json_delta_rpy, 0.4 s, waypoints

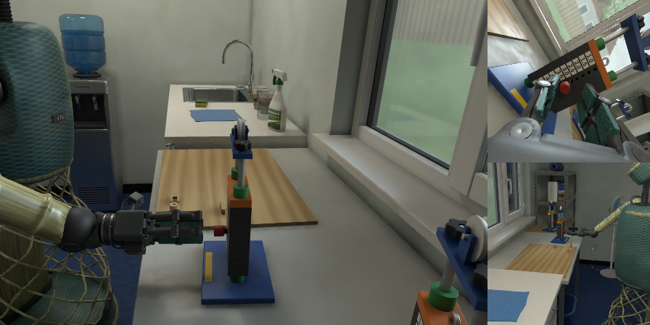R 817 -370 110, 95 32 2, 21 -67 71, 44. Base. Camera 1065 -971 494, -23 91 -35, 97 26 4

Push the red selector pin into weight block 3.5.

{"arm": {"position": {"x": -46.2, "y": -15.9, "z": 39.5}, "rotation": {"roll": 0.0, "pitch": 0.0, "yaw": 0.2}}, "base": {"forward": 0.2, "left": 0.0, "turn_left": 0.1}}
